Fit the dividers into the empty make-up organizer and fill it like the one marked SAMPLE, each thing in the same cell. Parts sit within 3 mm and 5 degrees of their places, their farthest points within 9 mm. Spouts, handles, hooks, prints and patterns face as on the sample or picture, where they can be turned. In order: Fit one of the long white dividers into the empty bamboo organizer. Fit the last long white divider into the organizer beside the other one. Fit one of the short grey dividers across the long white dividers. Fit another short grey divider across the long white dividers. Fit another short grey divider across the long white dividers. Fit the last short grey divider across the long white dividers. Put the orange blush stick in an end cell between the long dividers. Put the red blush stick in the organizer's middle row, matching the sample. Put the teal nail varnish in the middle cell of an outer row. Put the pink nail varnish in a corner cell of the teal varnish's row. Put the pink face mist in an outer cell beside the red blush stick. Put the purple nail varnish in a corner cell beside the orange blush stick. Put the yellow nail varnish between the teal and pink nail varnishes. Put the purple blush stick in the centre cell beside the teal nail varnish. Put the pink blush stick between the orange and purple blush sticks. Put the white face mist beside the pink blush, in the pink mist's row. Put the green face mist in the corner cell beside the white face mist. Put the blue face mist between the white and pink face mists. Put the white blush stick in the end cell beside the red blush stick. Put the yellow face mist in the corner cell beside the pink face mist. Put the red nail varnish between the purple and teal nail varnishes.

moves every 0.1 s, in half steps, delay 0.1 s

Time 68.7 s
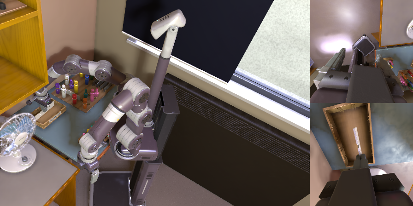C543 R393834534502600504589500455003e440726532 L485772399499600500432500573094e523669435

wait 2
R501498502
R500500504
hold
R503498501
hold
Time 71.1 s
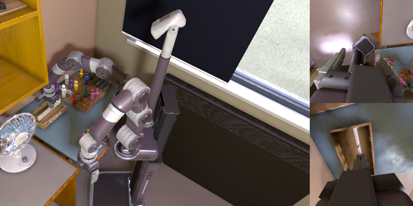C543 R400838546502600505589500455003e441725540 L485772398499600500432500573094e523669435

R500504500
R501504502
R503504501
R502502499
R501502497
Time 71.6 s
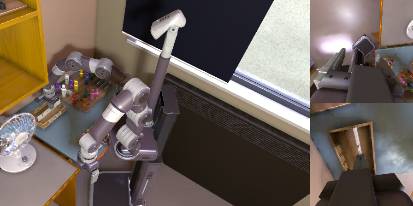C543 R399839547502600504589500455003e441726541 L485772398499600500432500573094e523669435

R501502497
R502504499
R502504499498500501500
R502504499497500502500
R502504499497500502500
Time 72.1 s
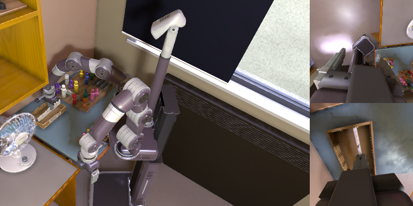C543 R399840546501600504589500454003e441727541 L485772399499600500432500573094e523669435

R503506501
R503508501498500501500
R504508502498500501500
R504510502
R503510501498500501500
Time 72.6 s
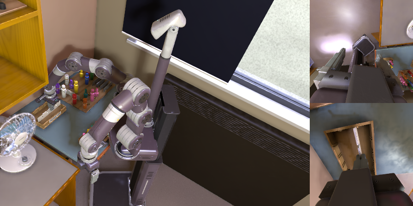C543 R399842546500600501589501454003e441728542 L485772398499600500432500573094e523669435

R503510501
R503508501
hold
hold
hold
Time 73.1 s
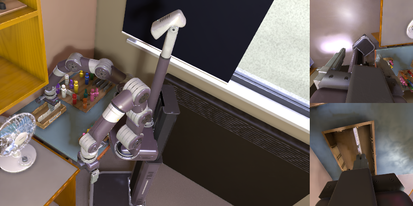C543 R399844546499600500589501454003e440730542 L485772398499600500432500573094e523669435

hold
R503504501
R503508501
R503512501
R503512501
R503512501
R503512501
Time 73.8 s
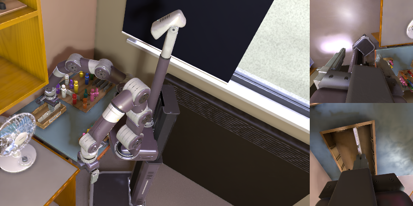C543 R399846546499600500589501454003e440731543 L485772398499600500432500573094e523669435

R503512501
R503512501
R503512501
R503512501
R503516501
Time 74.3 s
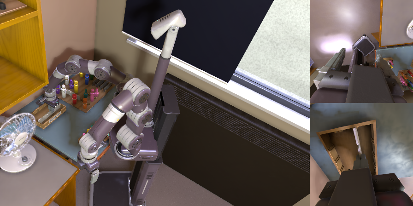C543 R399848546499600500589501454003e440733543 L485772398499600500432499573094e523669435

R503520501
R498500501
R501500502
hold
hold
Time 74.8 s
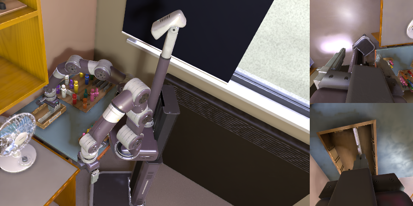C543 R399848546499600500589500454003e440733543 L485772398499600500432500573094e523669435

hold
hold
R503500501500500500511
hold
hold
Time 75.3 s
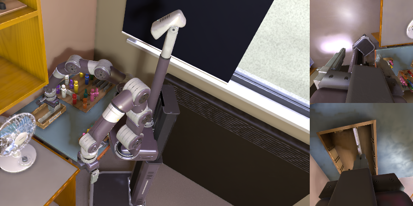C543 R399848546499600500589501455005e440733543 L485772398499600500432500573094e523669435

hold
hold
hold
R503480501
R504458502501498497500
R505432516501488497500
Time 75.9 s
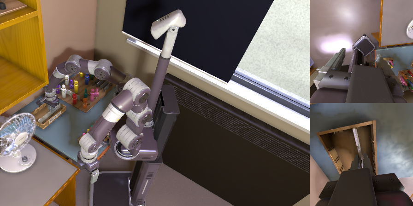C543 R399847547499600500589501454014e440732543 L485772398499600500432500573094e523669435

R510416534500472500500
R515416564500450500500
R519426590502430499500
R522442607501416497500
R522454614501410497500
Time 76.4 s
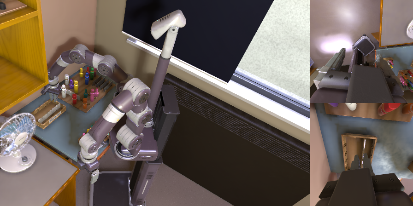C543 R402828559499600500599501487014e446717550 L485772398499600500432499573094e523669435

R523464615502408499500
R523468615502408499497
R525478614502410499500
R522496607502414499500
R518530588502430499500
